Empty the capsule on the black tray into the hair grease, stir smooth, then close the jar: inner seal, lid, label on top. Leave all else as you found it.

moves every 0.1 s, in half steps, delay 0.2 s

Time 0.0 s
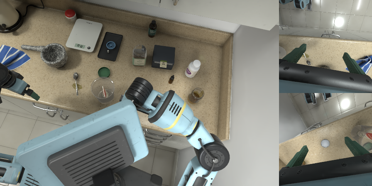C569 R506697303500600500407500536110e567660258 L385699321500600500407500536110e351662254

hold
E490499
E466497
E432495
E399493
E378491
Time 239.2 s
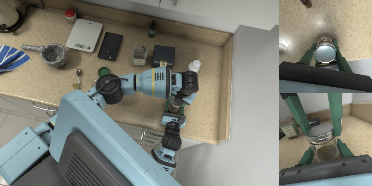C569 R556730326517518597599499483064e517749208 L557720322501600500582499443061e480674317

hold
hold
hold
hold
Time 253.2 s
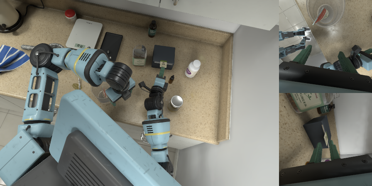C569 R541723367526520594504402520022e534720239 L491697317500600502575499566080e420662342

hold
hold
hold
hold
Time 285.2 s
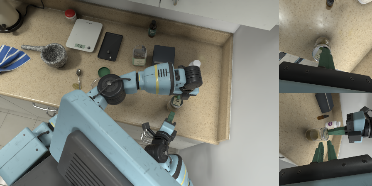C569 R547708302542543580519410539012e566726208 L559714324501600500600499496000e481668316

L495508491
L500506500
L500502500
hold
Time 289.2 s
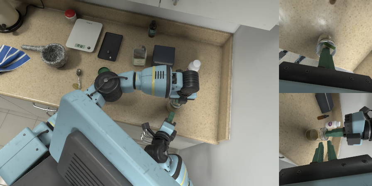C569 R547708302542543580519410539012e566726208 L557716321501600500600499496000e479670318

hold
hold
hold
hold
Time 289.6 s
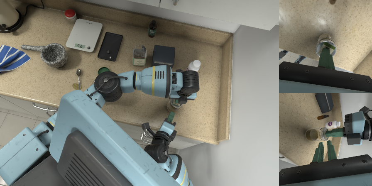C569 R547708302542543580519410539012e566726208 L557716321501600500600499496000e479670318

R491480484499500499538 L500494500
R483462467 L500480500
R478452458500500500500 L500460500
R478458461e502484517 L499450501500500500540
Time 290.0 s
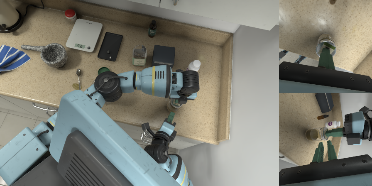C569 R545704298542543580518410539033e566726210 L557714321501600500600499496000e479669318

R487474477 L494446508500500500540
L486448521500500500540
L473456544500500500533
L463462561
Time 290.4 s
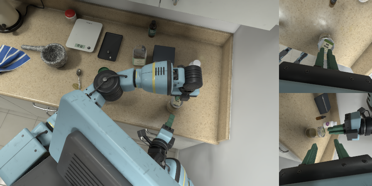C569 R542698293542543580519410539050e566723212 L555703323501600500600499496032e479663318

L467474552
L480486532
L494494511
L500498503
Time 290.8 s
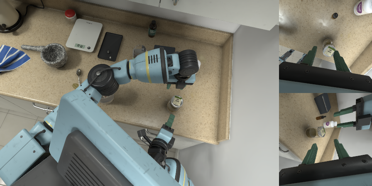C569 R542698293542543580519410539050e566723212 L549697333501600500600499496050e474660322

hold
hold
hold
hold
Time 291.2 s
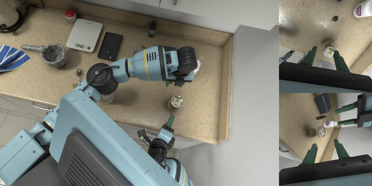C569 R542698293542543580519410539050e566723212 L549697333501600500600499496050e474660322

hold
hold
hold
hold
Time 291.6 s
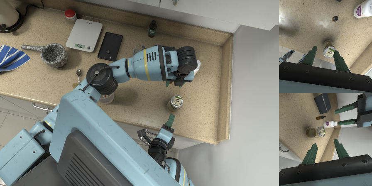C569 R542698293542543580519410539050e566723212 L549697333501600500600499496050e474660322

hold
hold
hold
hold
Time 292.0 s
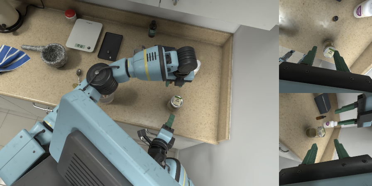C569 R542698293542543580519410539050e566723212 L549697333501600500600499496050e474660322

hold
hold
hold
hold
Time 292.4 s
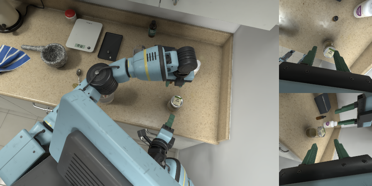C569 R542698293542543580519410539050e566723212 L549697333501600500600499496050e474660322

hold
hold
hold
hold
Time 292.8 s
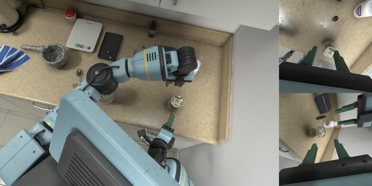C569 R542698293542543580519410539050e566723212 L549697333501600500600499496050e474660322

hold
hold
hold
hold
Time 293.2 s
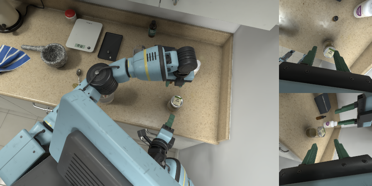C569 R542698293542543580519410539050e566723212 L549697333501600500600499496050e474660322

hold
hold
hold
hold
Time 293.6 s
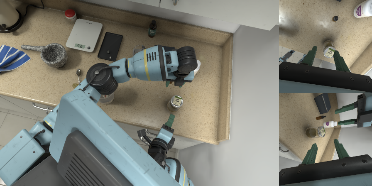C569 R542698293542543580519410539050e566723212 L549697333501600500600499496050e474660322

hold
hold
hold
hold
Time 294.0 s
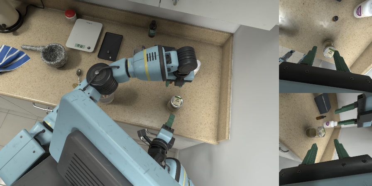C569 R542698293542543580519410539050e566723212 L549697333501600500600499496050e474660322

hold
hold
hold
hold
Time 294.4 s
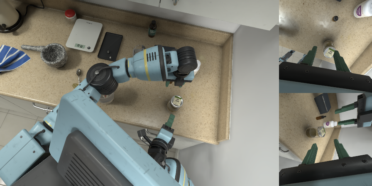C569 R542698293542543580519410539050e566723212 L549697333501600500600499496050e474660322

hold
hold
hold
hold
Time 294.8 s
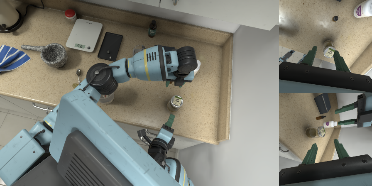C569 R542698293542543580519410539050e566723212 L549697333501600500600499496050e474660322

hold
hold
hold
hold
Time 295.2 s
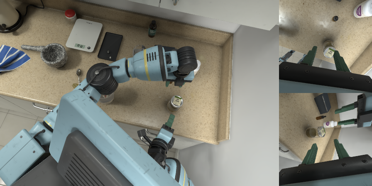C569 R542698293542543580519410539050e566723212 L549697333501600500600499496050e474660322

hold
hold
hold
hold
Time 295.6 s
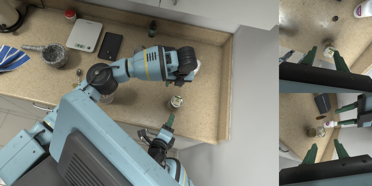C569 R542698293542543580519410539050e566723212 L549697333501600500600499496050e474660322

hold
hold
hold
hold
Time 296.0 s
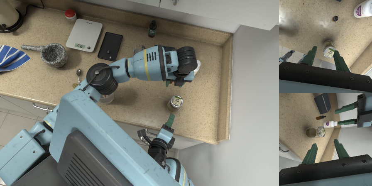C569 R542698293542543580519410539050e566723212 L549697333501600500600499496050e474660322

hold
hold
hold
hold
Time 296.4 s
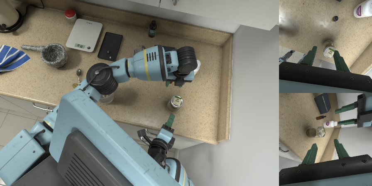C569 R542698293542543580519410539050e566723212 L549697333501600500600499496050e474660322

hold
hold
hold
hold
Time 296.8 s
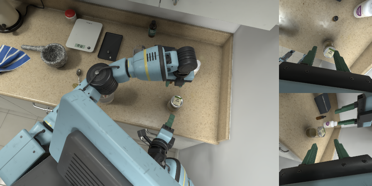C569 R542698293542543580519410539050e566723212 L549697333501600500600499496050e474660322

hold
hold
hold
hold
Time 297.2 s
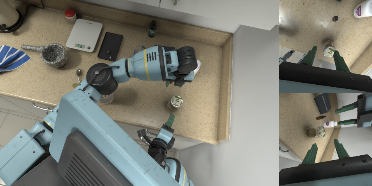C569 R542698293542543580519410539050e566723212 L549697333501600500600499496050e474660322

hold
hold
hold
hold
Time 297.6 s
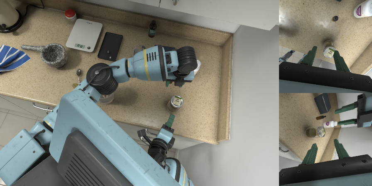C569 R542698293542543580519410539050e566723212 L549697333501600500600499496050e474660322

hold
hold
hold
hold
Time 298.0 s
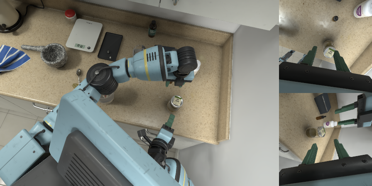C569 R542698293542543580519410539050e566723212 L549697333501600500600499496050e474660322

hold
hold
hold
hold
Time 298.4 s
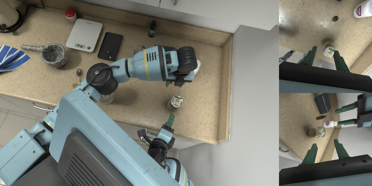C569 R542698293542543580519410539050e566723212 L549697333501600500600499496050e474660322

hold
hold
hold
hold
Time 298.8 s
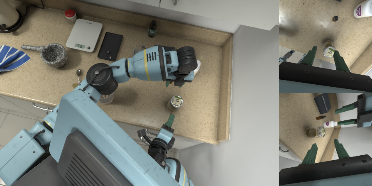C569 R542698293542543580519410539050e566723212 L549697333501600500600499496050e474660322

hold
hold
hold
hold
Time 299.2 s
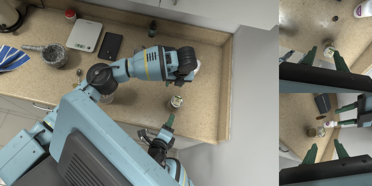C569 R542698293542543580519410539050e566723212 L549697333501600500600499496050e474660322

hold
hold
hold
hold
